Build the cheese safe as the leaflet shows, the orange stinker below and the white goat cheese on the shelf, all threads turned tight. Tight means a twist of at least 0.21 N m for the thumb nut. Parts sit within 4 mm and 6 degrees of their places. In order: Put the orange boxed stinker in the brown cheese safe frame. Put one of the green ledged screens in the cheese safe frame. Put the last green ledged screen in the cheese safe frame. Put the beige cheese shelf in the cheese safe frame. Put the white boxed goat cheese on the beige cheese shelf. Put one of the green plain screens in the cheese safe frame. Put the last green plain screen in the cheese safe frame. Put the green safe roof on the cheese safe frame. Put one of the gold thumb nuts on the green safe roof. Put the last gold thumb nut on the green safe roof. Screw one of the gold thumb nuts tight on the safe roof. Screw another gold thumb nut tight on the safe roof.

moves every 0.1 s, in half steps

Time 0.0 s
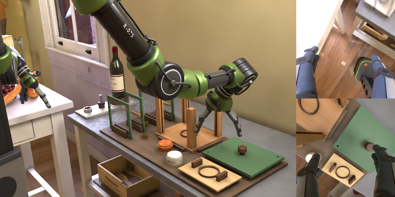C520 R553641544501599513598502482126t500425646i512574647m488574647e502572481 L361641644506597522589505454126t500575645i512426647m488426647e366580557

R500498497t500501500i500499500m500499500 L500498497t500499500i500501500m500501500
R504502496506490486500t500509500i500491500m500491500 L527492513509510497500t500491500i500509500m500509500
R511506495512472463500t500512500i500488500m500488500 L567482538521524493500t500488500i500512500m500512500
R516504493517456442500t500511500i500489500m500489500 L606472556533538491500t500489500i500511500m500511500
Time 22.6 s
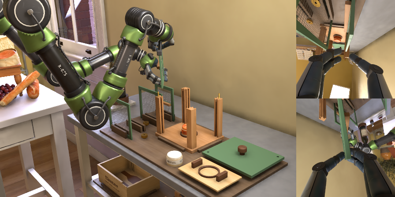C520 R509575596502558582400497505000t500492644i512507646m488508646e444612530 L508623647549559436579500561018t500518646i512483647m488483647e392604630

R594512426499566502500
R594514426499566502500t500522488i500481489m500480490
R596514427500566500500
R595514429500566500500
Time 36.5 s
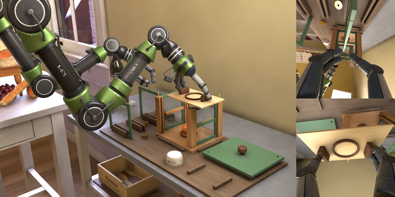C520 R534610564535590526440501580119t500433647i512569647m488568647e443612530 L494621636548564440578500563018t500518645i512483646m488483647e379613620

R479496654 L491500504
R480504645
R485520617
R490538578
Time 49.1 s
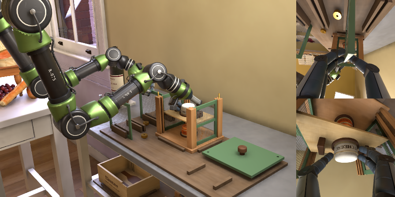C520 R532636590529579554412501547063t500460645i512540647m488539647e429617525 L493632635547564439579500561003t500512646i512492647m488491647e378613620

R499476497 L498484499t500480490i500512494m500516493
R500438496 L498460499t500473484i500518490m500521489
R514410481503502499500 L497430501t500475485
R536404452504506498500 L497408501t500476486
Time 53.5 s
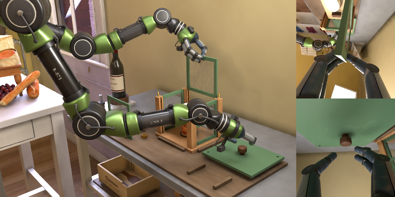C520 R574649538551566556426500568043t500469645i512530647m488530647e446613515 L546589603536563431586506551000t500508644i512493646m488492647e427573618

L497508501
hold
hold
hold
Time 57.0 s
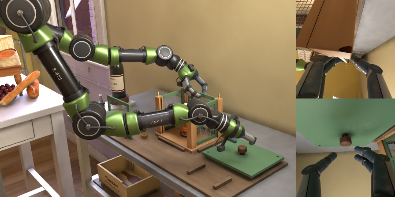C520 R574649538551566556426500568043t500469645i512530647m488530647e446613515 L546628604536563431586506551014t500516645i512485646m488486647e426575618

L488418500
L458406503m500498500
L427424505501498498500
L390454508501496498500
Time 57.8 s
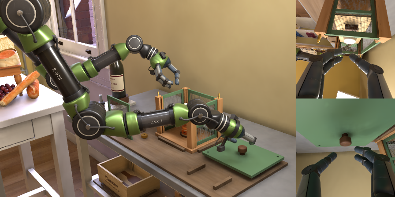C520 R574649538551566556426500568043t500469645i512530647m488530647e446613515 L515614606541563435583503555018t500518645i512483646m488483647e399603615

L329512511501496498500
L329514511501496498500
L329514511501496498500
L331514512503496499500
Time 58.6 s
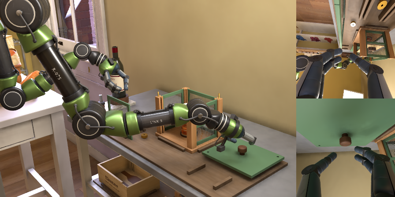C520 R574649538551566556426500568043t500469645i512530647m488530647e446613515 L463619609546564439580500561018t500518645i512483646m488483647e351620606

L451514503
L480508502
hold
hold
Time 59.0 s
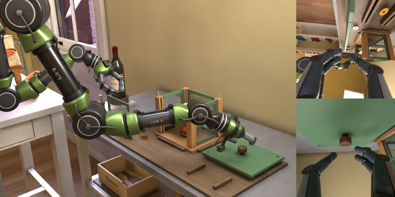C520 R574649539551566555426500568043t500469645i512530647m488530647e446613515 L459621610547564439579500561018t500518645i512483646m488483647e346620604

hold
hold
hold
L498500499
L500502500
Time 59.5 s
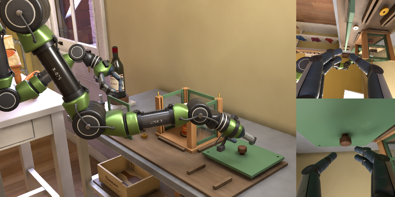C520 R574649538551566555426500568043t500469645i512530647m488530647e446613515 L459621610546564439579500561018t500518645i512483646m488483647e346620604

hold
hold
hold
L497526501
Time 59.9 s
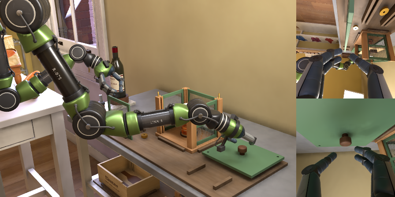C520 R574649538551566555426500568043t500469645i512530647m488530647e446613515 L460621610546564439579500561018t500518645i512483646m488483647e346620604

L497552501
L497564501
L497556501t500496500i500504500m500505500
L497536501t500495500
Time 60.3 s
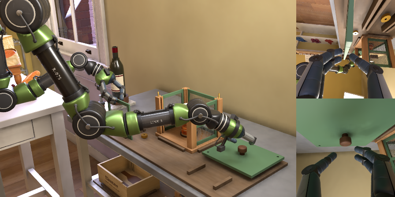C520 R574649538551566555426500568043t500469645i512530647m488530647e446613515 L460630610546564439580500561014t500517645i512485646m488485647e343620603

L497520501i500504500m500506500
Lt500495500i500505500m500506500
Lt500495500i500505500m500506500
Lt500495500i500505500m500506500
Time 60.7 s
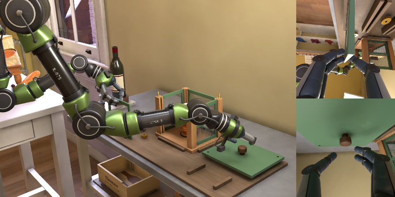C520 R574649538551566555426500568043t500469645i512530647m488530647e446613515 L460632610546564439580500561004t500511646i512490647m488491647e342620602

Lt500501500i500505500m500501499
Lt500501500i500505500m500501499
Lt500493497i500503498m500506497
L497484501t500482492i500509495m500514494
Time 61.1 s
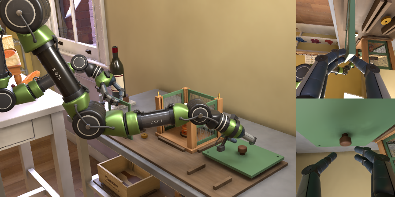C520 R574649538551566555426500568043t500469645i512530647m488530647e446613515 L460632610546564439580500561002t500511646i512493647m488492647e342620602

L497460501t500474486i500515492m500520491
L501428498t500474485i500518490m500522489
L505402496
L524388487t500476486
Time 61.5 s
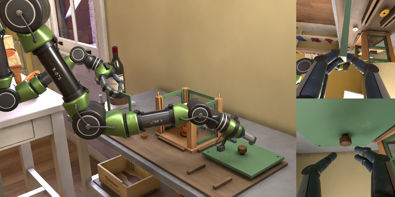C520 R574649538551566555426500568043t500469645i512530647m488530647e446613515 L460621609547564439579500561000t500509645i512493646m488492647e345620604

L553384471499502502500i500518491
L584390455499504502500
L604396444498504503500
L614402441498504503500
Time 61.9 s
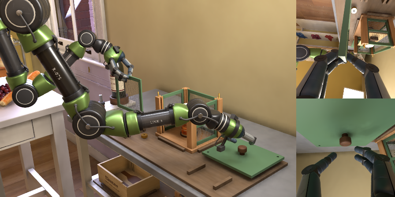C520 R574649539551566555426500568043t500469645i512530647m488530647e446613515 L474603602544565438580501559000t500509644i512493646m488492647e364618609

L617406438496504502500
L616406437497504501500
L616406437497504501500
L615406439499504502500
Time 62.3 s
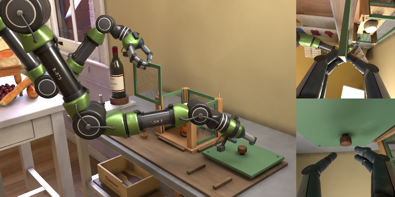C520 R574649538551566555426500568043t500469645i512530647m488530647e446613515 L494588592542564436582504557000t500509644i512493646m488492647e389610610

L616406440499504502500
L611430441499504502500
L600472448
L573516460
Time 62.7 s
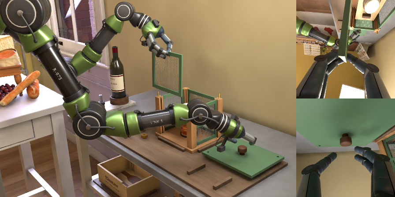C520 R574649538551566555426500568043t500469645i512530647m488530647e446613515 L513578583539565435583505555000t500509644i512493646m488492647e409597607

L540544477498500499500
L514548492
L498538499
L495522501t500477487m500523488
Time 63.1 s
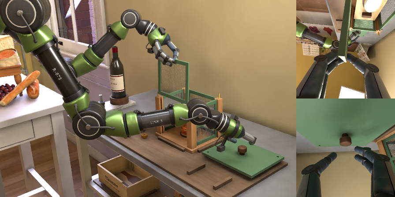C520 R574649538551566555426500568043t500469645i512530647m488530647e446613515 L517585581539564434583505555000t500509644i512493646m488492647e409597606

hold
hold
L497500501
hold
hold
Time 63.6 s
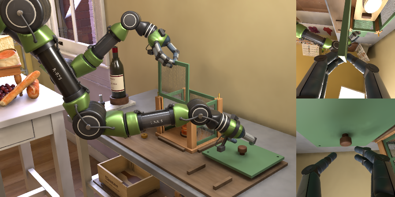C520 R574649538551566555426500568043t500469645i512530647m488530647e446613515 L517586581540564434583505555000t500509644i512493646m488492647e408598606

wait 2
L496500500
L497504498502502497500
L498508496503502495500
L497510498
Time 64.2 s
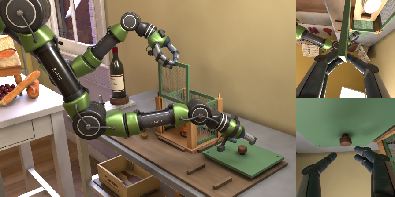C520 R574649538551566556426500568043t500469645i512530647m488530647e446613515 L517587580540564435584503555000t500509644i512493646m488492647e407598606

L497510498
L496510500
L497510501
L497512501
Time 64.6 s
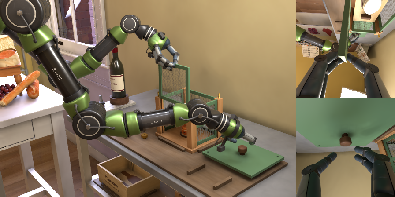C520 R574649538551566555426500568043t500469645i512530647m488530647e446613515 L517589580540564435584503554000t500509644i512493646m488492647e406599605

L497510501
hold
hold
hold
hold
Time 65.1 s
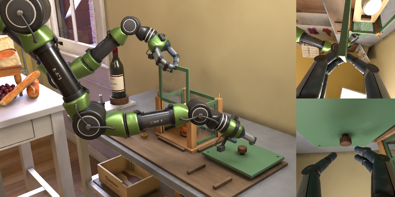C520 R574649538551566556426500568043t500469645i512530647m488530647e446613515 L517591580540564435584503554000t500509644i512493646m488492647e406599605

R497520501 L495534501
R497540501 L495572501
R496552500 L495604501t500478488m500524487
R497544501t500504500i500496500m500495500 L496612502
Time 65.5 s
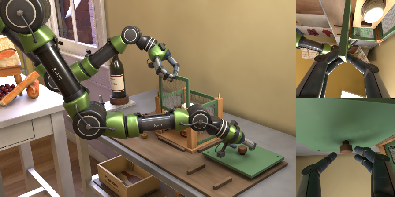C520 R574656538551566556426500568043t500469645i512530647m488530647e446613515 L517602580540564435584503554000t500509645i512493646m488493647e402602605

R497528501t500512500i500488500m500488500 L496612502
R497514501t500512500m500488500 L496612502
Rt500508500i500492500m500496500 L495608501
Rt500503498i500498499m500497498 L495600501
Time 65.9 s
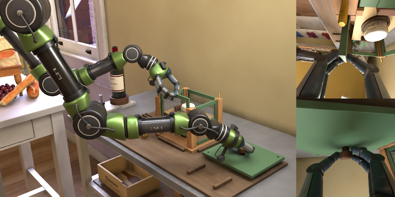C520 R574658538551566556426500568027t500478646i512522647m488522647e446613515 L517621580540564435584503554000t500509645i512493646m488493647e396606605

Rt500513494i500491496m500489495 L496572502
Rt500522489i500484493m500482492 L497542501t500483492i500514493m500518491
Rt500522489i500483493m500482493 L497516501t500494497i500505498m500507497
Rt500523490i500482494m500480493 L497506501t500501500i500499500m500499500
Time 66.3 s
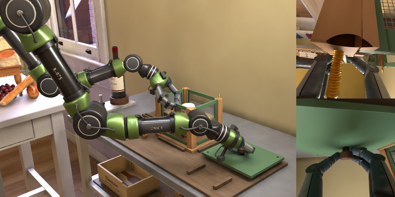C520 R574659538551566556426500568023t500480644i512520645m488520646e446613515 L517628580540564435584503554000t500510645i512492646m488492647e394607605

Ri500482494 Lt500502500i500498500m500498500
Lt500503500i500497500m500497500
Lt500504500i500496500m500496500
Lt500505500i500495500m500494500
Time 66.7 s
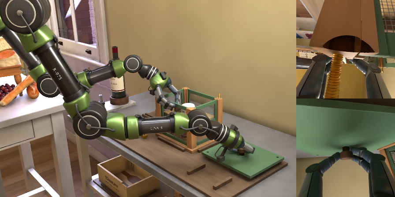C520 R574659538551566556426500568023t500481644i512520645m488520646e446613515 L517629581540564435584503554008t500513645i512489646m488488647e394607605

Lt500503500m500496499
hold
Lm500499500
hold
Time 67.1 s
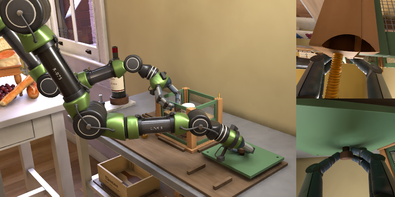C520 R574659538551566556426500568023t500481644i512520645m488520646e446613515 L517629580540564435584503554013t500516645i512486646m488485647e394607605

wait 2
R494466499 L491464506491494504500t500509500i500491500m500492500
R490432494 L484434514477486507500
R477390484 L474424527457474513500i500492500
R462366477 L465436537441462520500m500496500
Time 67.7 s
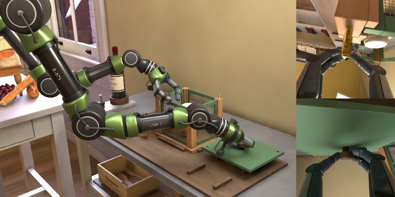C520 R573651537551566555426500568023t500481644i512520646m488520646e444613515 L515621582543558431580512559028t500523645i512478646m488478647e393608606

R452350475 L461450549429454524500
R445346483 L459454555423450526500
R438352502 L460456562423450526500
R432360527 L461458568423450526500
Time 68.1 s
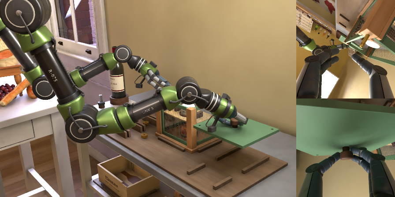C520 R565626534551566555427500568023t500481644i512520646m488520646e440615514 L509613590556534425558548566031t500524645i512476646m488476647e386611610

R426380560 L461458572423448526500
R421402588 L457462574423448526500
R418432614 L454464580425446527500
R421456630 L452468583425446527500
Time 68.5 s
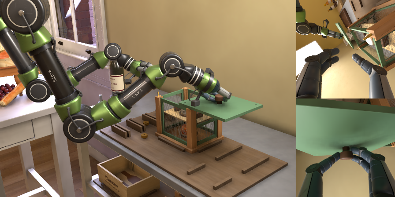C520 R553609546551566555427500568023t500481644i512520646m488520646e437616517 L503606603575513435530581550031t500524645i512476646m488476647e377615611

R425478642 L448474585427446528500
R429488644 L445480586427446528500
R430494645 L441486586427444528500
R431498643 L438492582428442529500
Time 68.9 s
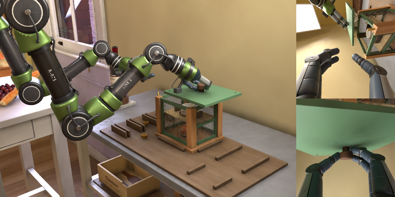C520 R541607570551566555427500568023t500481644i512520646m488520646e432617523 L495602617591503458505598517031t500524645i512476646m488476647e368617612

R438506628 L446508565430440530500
R450516605t500521491m500479492 L457522547435438530500
R467518566 L475540522438436532500
R483516532 L487550506440434533500
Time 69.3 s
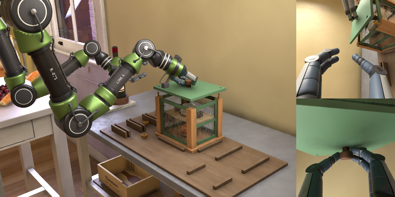C520 R532609588551566555427500568023t500481644i512520646m488520646e430617527 L488605627599510490488597477031t500524645i512476646m488476647e361619609

L496558495440432533500
L500560493441432535500
L500560493441432535500
L500558496441432535500
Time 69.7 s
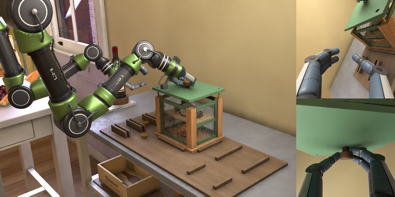C520 R532610590551566555426500568023t500481644i512520646m488520646e429617527 L488615628593531522487580441031t500524645i512476646m488476647e361619608

L499558497441432535500
L499558497440432536500
L501558498440432536500
L502558497440432536500
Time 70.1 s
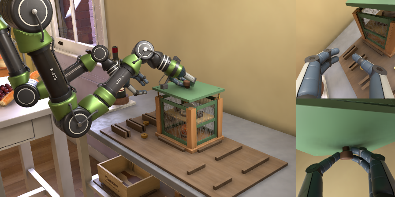C520 R532610590551566555426500568023t500481644i512520646m488520646e429617527 L488626628571558539503554416031t500524645i512476646m488476647e368617608

L503560499441432535500
L503558499441432535500
L502558501441432535500
L502558501441432535500
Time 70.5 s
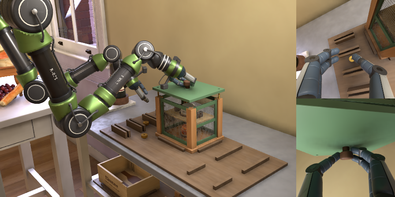C520 R532610590551566555426500568023t500481644i512520646m488520646e429617527 L488637628542583538530526408031t500524645i512476646m488476647e378614610

L501560503441432535500
L501560503441432535500
L501562505441432535500
L501558505444436534500
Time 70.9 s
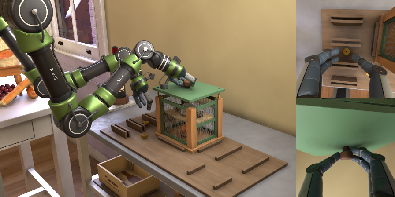C520 R532610590551566555426500568023t500481644i512520646m488520646e429617527 L488647628512598517561506421031t500524645i512476646m488476647e387610613

L500548504459454524500
L497532501477474511500
Rt500521492i500481493 L497518501
hold
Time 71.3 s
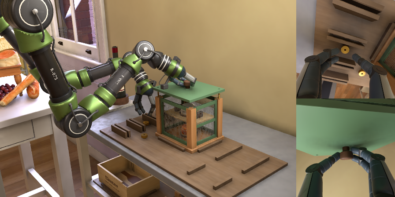C520 R532610590551566555426500568023t500481644i512520646m488520646e429617527 L488654628500600500576500435031t500524645i512476646m488476647e391608616

L497502498500500500500
hold
L498498499
hold
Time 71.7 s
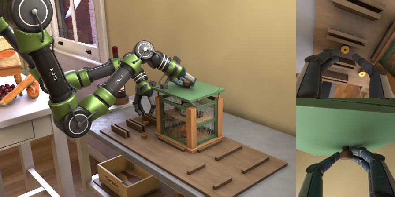C520 R532610590551566555426500568023t500480644i512520646m488520646e429617527 L488655628500600500576500435031t500524645i512476646m488476647e391608616

hold
hold
L498496499
R497498498
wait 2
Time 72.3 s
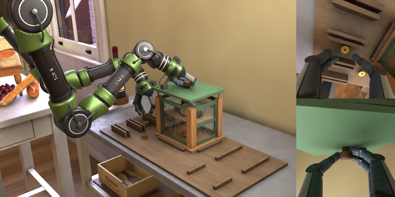C520 R532610589551566555426500568023t500480644i512520646m488520646e429617527 L488654628500600500576500435031t500524645i512476646m488476647e391608616

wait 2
R497500501
R498506503500498500500
R498510503
R499510502
